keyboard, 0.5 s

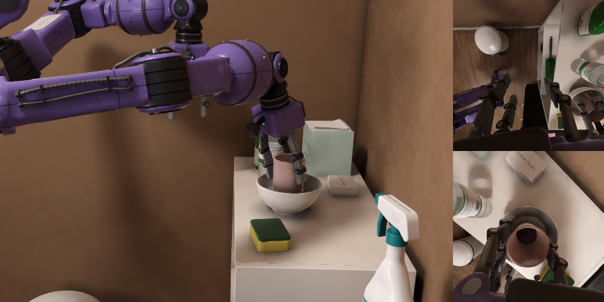R 155 465 1362, 26 96 14, 49 0 -87, 67. L -88 369 1524, -2 100 0, 98 2 18, 70. Camera 1381, 1 30 96, 100 -2 0

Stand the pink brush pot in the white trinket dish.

R> r2 z21
